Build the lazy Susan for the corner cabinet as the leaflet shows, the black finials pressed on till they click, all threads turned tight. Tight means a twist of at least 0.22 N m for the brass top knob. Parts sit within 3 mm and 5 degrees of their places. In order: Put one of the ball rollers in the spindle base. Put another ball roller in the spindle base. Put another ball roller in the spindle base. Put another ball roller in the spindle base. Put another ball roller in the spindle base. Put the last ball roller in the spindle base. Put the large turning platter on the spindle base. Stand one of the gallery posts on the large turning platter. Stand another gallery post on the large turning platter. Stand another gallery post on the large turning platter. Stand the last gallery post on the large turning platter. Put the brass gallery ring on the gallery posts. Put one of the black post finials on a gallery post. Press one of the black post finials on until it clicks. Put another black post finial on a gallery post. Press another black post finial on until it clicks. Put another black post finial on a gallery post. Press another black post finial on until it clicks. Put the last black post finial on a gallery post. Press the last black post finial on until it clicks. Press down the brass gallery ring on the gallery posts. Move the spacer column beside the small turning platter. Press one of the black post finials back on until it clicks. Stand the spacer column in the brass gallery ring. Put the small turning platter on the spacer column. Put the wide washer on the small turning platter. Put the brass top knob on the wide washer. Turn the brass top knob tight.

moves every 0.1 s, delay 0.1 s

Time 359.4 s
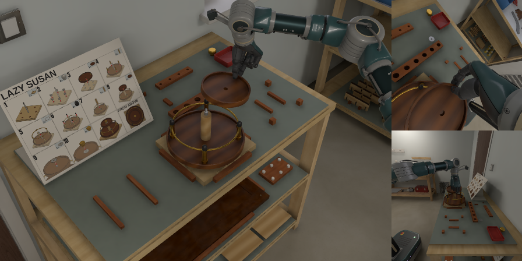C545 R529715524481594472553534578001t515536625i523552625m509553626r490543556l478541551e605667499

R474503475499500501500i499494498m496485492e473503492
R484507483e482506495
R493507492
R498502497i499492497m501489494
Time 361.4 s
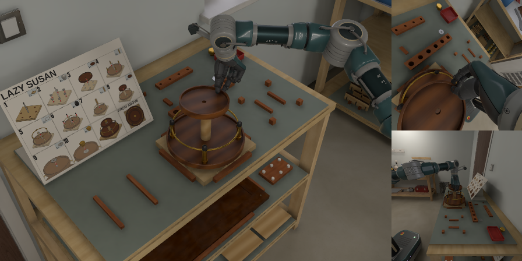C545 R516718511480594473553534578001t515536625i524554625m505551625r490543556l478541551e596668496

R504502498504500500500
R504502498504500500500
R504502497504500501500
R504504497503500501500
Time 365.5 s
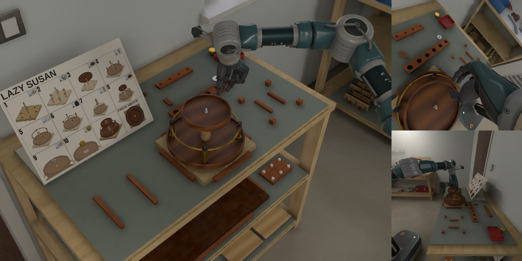C545 R518716510479596482552526581024t515527624i524566625m506566625r490540566l479540559e598664496

hold
hold
hold
B500498500
B498495500
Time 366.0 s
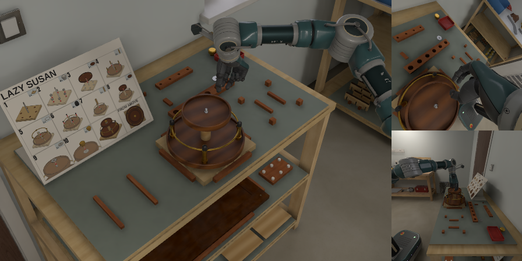C545 R518715510479596482552527581024t515527624i524566625m506566625r490540566l478539560e598664496

B497489500
B495483500
B493477500
B491472500
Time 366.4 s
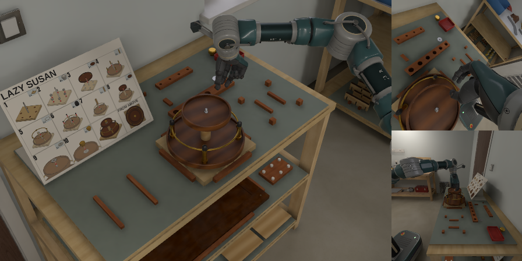C545 R517715513479596482552526581024t515527624i524566625m506566625r490540566l478539560e597664500

B490468500
B490464500
B489461500
B488458500
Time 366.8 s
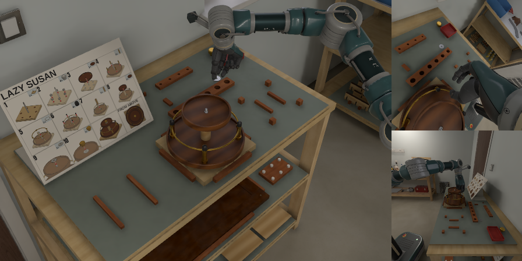C545 R514715527479596482552526581024t515527624i524566625m506566625r490540566l478539560e594664513

B487456500
B486454500
B486454500
B486454500
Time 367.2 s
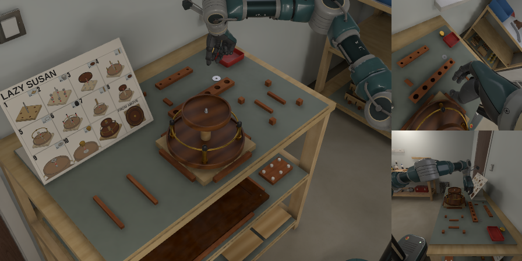C545 R510715543479596482552526581024t515527624i524566625m506566625r490540566l478539560e590664532

B487455500
B487456500
B488459500
B489462500
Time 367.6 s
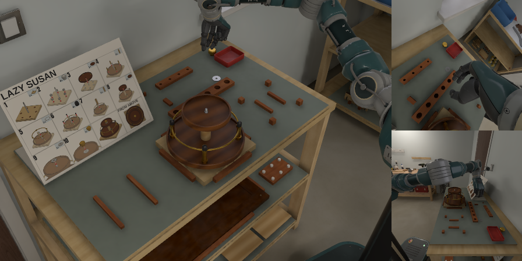C545 R506715566479596482552527581024t515527624i524566625m506566625r490540566l478539560e586664551

B490466500
B491470500
B492475500
B494480500
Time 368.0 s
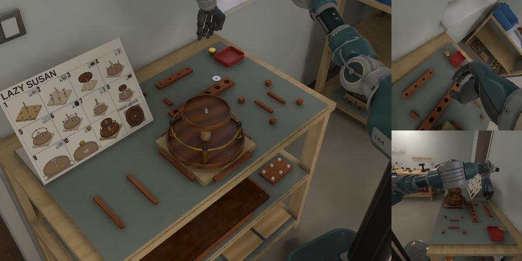C545 R503715581479596482552527581024t515527624i524566625m506566625r490540566l478539560e583664567

B495485500
B497491500
hold
hold
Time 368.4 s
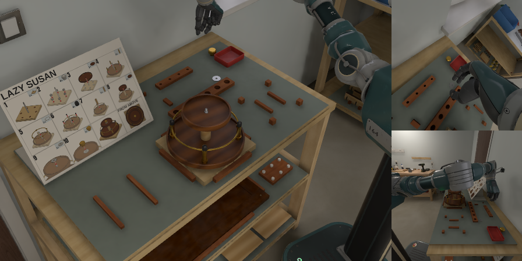C545 R501715588479596482552527581024t515527624i524566625m506566625r490540566l478539560e582664574

hold
Rt500499501i500503501m500499499
Rt500490502i499513502m499490492
Rt500476502i496527502m499481476
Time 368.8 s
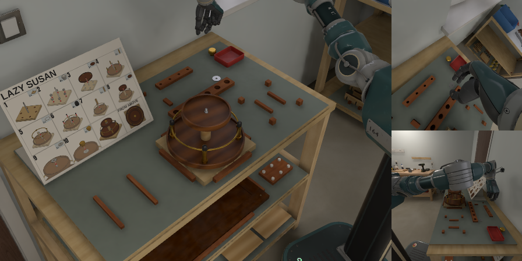C545 R501715587479596482552526581024t515527624i524566625m506566625r490540566l478539560e582664574

Rt500467499i496533498m500481461
Rt500471497i493526496m501488463
Ri494514496m501496477
Rm501498491
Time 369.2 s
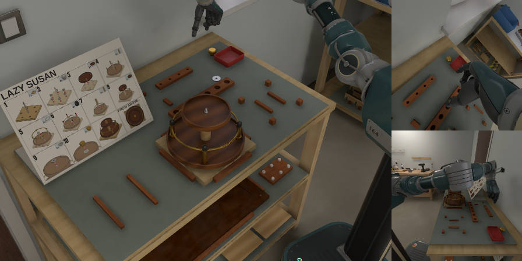C545 R501715588479596482552527581062t515495625i519600626m505544587r490540566l478539560e582664574

Rm500500494
hold
hold
hold
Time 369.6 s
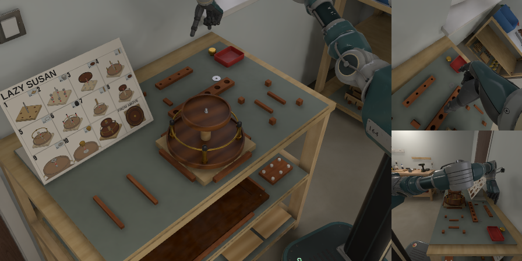C545 R501715588479596482552527581071t515488623i515605624m506543575r490540566l478539560e582664574

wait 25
R502498499t500503501i500498501
R503492499501499499500t500510502i500488502
R505490498502499498500t500515501i500483499e500490496
R509510497503497497500t500513499i500486497e501490497
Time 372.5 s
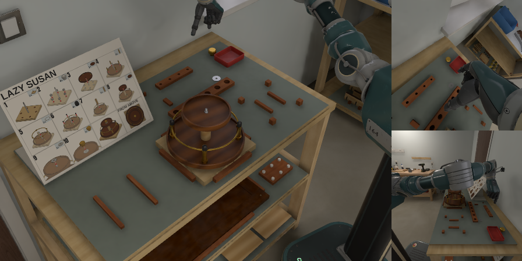C545 R502714588480596483552525582061t515494625i515598626m506544575r490540566l478539560e582663573

R512536496505496495500t500509495i500490490e502496499
R514550497506495495500t500508490i501490484e499503501
R515553497506495494500t501511484i501489487e496507501
R515552496506495494500t501510486i500497492
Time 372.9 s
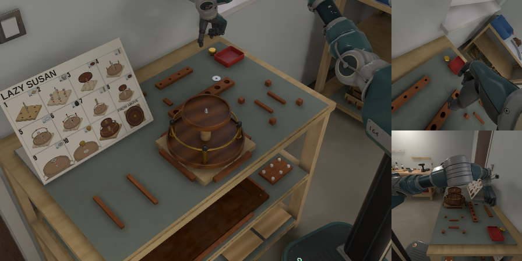C545 R507729587488599489548516586038t515509618i516580612m506544575r490540566l478539560e583660573

R515552496506495494500t500505492i500497498
R515551496506496494500t500503497
R514548496505496494500t500501501i501495499m500500499
R510539497504497496500t500502500i500499500m501500500
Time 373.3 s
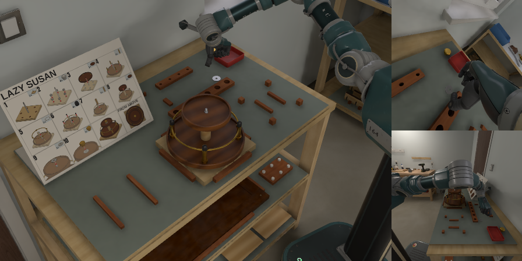C545 R513751586497600497543504590028t516517607i516576608m506544574r490540566l478539560e579664573

R506527498502498498500t500501499m501500500
R504514499m500500501
Ri500501500m499500500
hold
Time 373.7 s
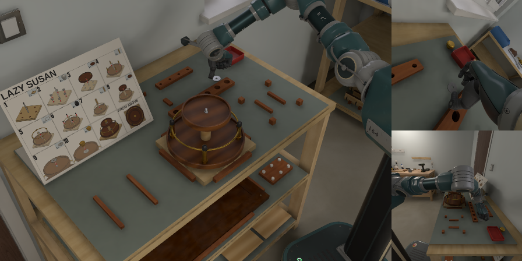C545 R516761586500600500541500591026t516518606i516575608m507543575r490540566l478539560e576669573

hold
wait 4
R500499500
hold
hold
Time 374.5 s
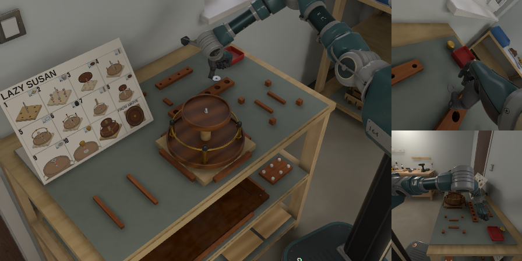C545 R515761586500600500541500591026t516518606i516575608m506544574r490540566l478539560e576669573

hold
R503508498501500499500
R505516496
R504520497
R503516499
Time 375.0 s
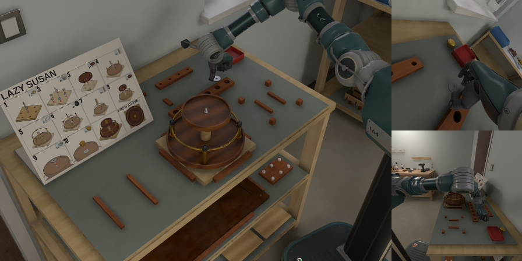C545 R516764585501600500541499591026t516518606i516575608m506544574r490540566l478539560e575671573

R502510500
hold
Rt501500500
hold
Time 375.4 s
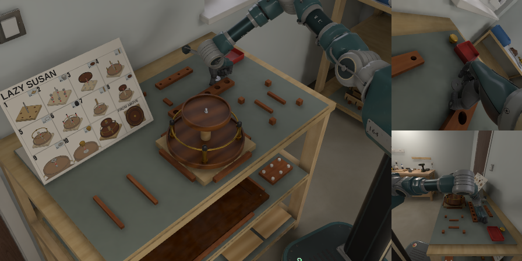C545 R517769585501600501541499591026t516518606i516575607m506544574r490540566l478539560e573673573

hold
Rt500504500i500495500
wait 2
Rt500502500i500496500
Ri500496501
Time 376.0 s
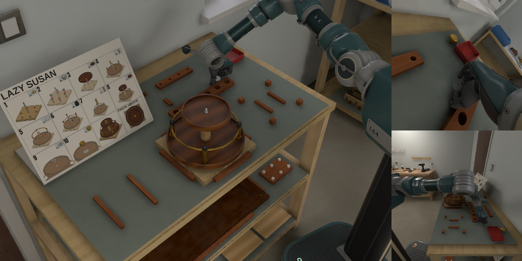C545 R517769586501600501541499591021t516522606i517572607m506544574r490540566l478539560e573673573

Rt500502500i500496501
Rt501504500i501496501
Ri501495500
Rt501504500i501495500
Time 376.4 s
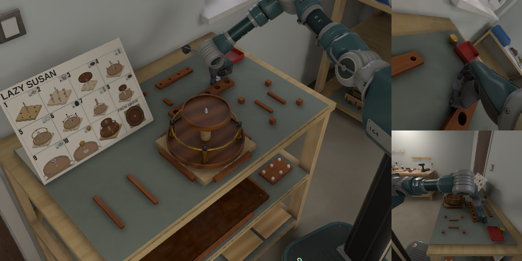C545 R517769586501600501541499591017t516524606i517569608m506543574r490540566l478539560e573673573

Rt500499500i500499500
Rt500502499i500497499m501500498r500501499l501501499
Rt500503499m501500497r500500497l501500497
Rt500504499i500496499m500500497
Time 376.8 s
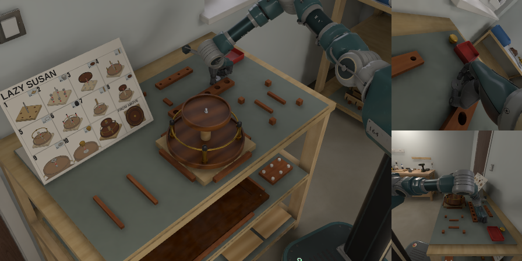C545 R517769586501600501541499591016t517524606i518567607m506543574r490540566l478539559e573673573

Rm500500497r500500497l501500497
R501499499m500500497r500500497l501500498
R501496499m500500497l501501498
R501493499m500500497r500500497l500500498
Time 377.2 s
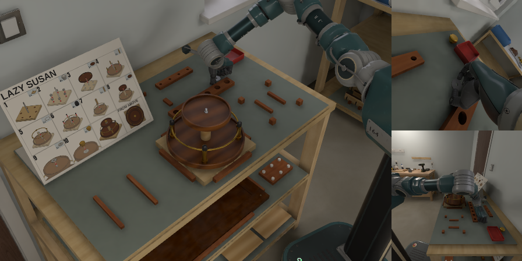C545 R517769585501600501541499591015t517525607i517567607m506543570r490540562l479539556e573673572

R501490499t500502499i500497499m500500497r500501498l500501498
R501489499t501502499i501497499m500501498
R501488499r500502499l500501500
R501484499500499500500m500500501r500501500
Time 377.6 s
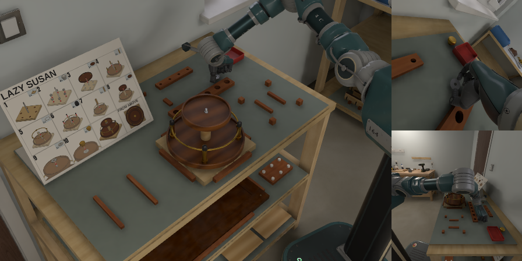C545 R517766585501600500541499591014t517526607i517566608m506544566r490540559l479540554e574671572

R501476498500498500500
R500471492500494500500e509489501
R499470483500488500500
R498476477500484500500
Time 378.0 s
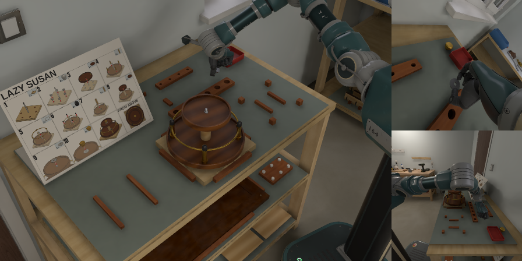C545 R516757584501600500537499593014t518526607i518566608m506544567r490541559l479541554e577666573

R497483475500482500500
R496488475500481500500
R497489475500481500500
R498489474500482500500
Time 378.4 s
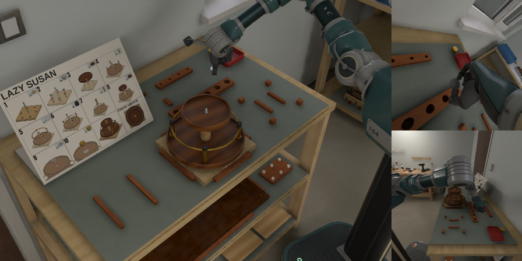C545 R515749575501600501516499599014t518526607i518566608m506544567r490541559l479541554e581661572

R498489474500482500500
R497489475500481500500
R497489475499481501500
R497489475499481501500
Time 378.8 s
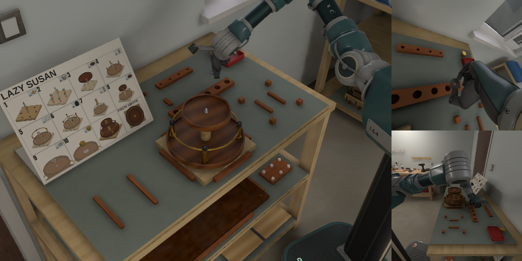C545 R514744564501600501486499599014t518526607i518566608m506544567r490541559l479541554e583658572

R497489475500481500500
R498490474500482500500
R497490474500482500500
R497489475500481500500
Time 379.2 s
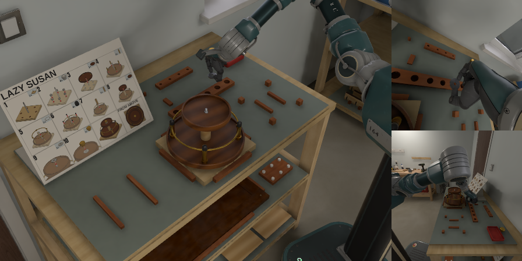C545 R512740553500600501459500591014t518526607i518566608m506544567r490541559l479541554e585655571

R497489475500481500500t498502499
R498489475500482500500
R498489475499482500500
R497489475499481501500e505501502
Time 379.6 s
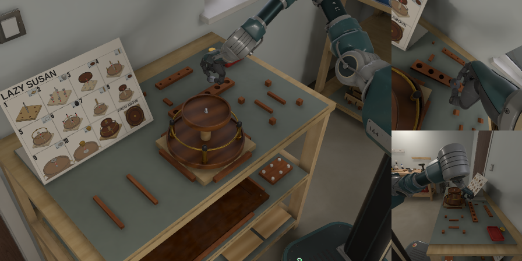C545 R511736544501600501439500579014t517526607i518566608m506544567r490541559l479541554e587654571

R497489475500481501500e503503502
R497489475500481500500
R498490474500481500500
R498489474499482500500
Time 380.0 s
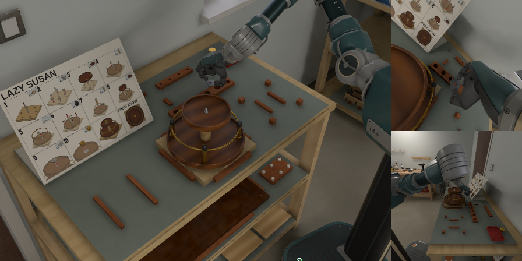C545 R509731533500600501417500556014t516526607i518566608m506544567r490541559l479541554e588654572

R497489475499482500500t501502499i500496499
R497489475500481500500
R497489475500481500500i500496498m500500499
R497489475500482500500
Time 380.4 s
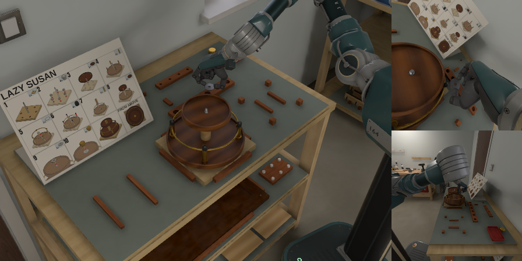C545 R508727522500600500405500532014t517526607i517566608m506544567r490541559l479541554e587655572

R497489475500482501500
R498490474500481501500
R498489475499481500500
R497489475499482500500
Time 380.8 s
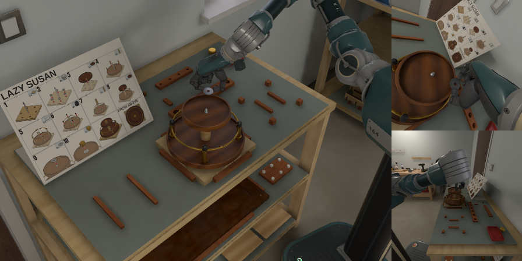C545 R507723512500600501400500505014t518526607i517566608m506544566r490541559l479541554e585657572

R497490475500482500500
R497494475500482500500
R497500476500482500500
R498509480500486500500
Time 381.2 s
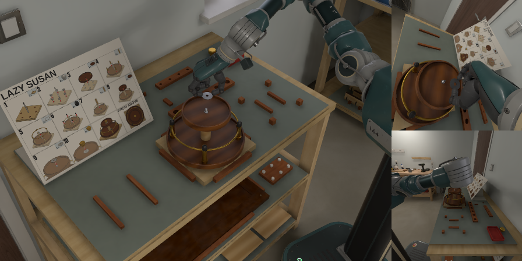C545 R505719501500600500402500478014t518526607i517566608m506544566r490541559l479541554e580662572

R500517488500492500500
R501517495
R502509498499499501500
hold
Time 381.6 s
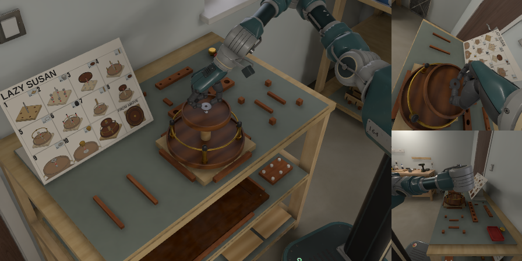C545 R505725496501600501406501465014t518526607i517566608m506544566r490541559l479541554e575668572

hold
R501499499
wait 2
R501501501498500498500
R501503503497500496500t499502498r500501499
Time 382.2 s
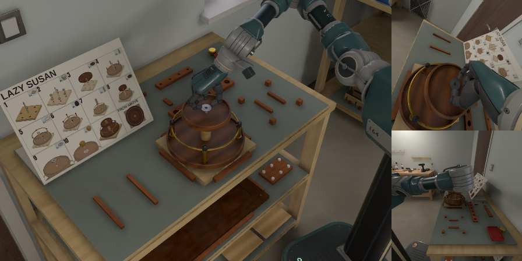C545 R505725496500600500407500465014t518526607i517566608m506544566r490541559l479541554e576667572

R500503503497500497500
R500502501
R501501500
R502501499
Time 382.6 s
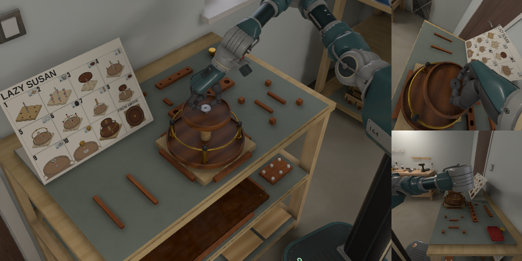C545 R504727497504600496407502464014t517526607i517566608m506544566r490542559l479541554e577667572

R502502498
R502502499
R502502499t499502499i501495498
R501502499l500500499
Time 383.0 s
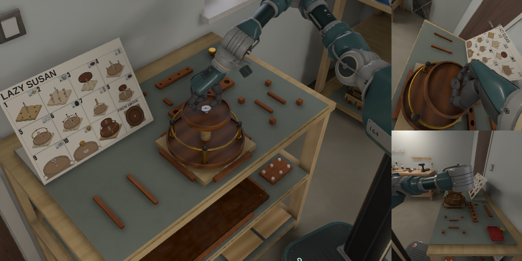C545 R505727497504600496407502464014t517526606i517567608m506544566r490542559l479541554e577667572

R501502499
R501502499m500501499
hold
hold
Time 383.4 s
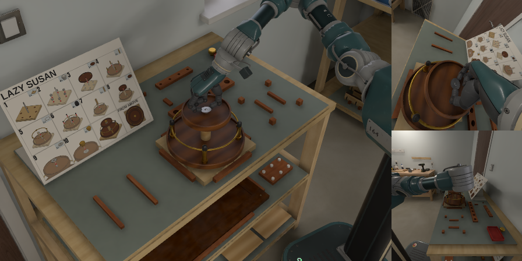C545 R505729497504600496407502464014t517526607i517566608m506544566r490542559l478541553e576667572

hold
hold
hold
Rt500501499i501497499
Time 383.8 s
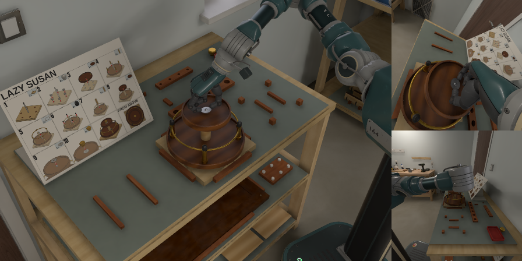C545 R505729497504600496407502464014t516526607i517566608m506545565r490542558l478541553e576667572

Rt501500500i500499500
Rt500499500i500501500
Rt499498500i499502500
Rt499497500i499503500
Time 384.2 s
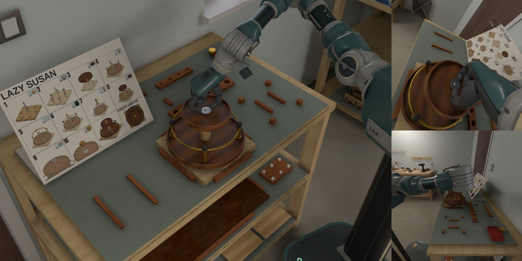C545 R505729497504600496407502464014t517526607i518566608m506545565r490542558l478541553e576667572

Rt499493500i499508500m500499504r500500502l500500502
Rt499493500i499508500m500500506r500500503l500500503
Rm500499507r500498506l500499503
Rt501498500m500500505l500500503
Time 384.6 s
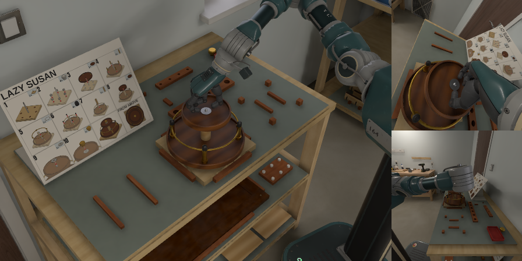C545 R505729497504600496407502464024t516520607i516574608m506544569r490542560l478541555e576667572

Rt501499500
R501493500r500500502l500500502
R501481500m500500501
R501473499l501499502
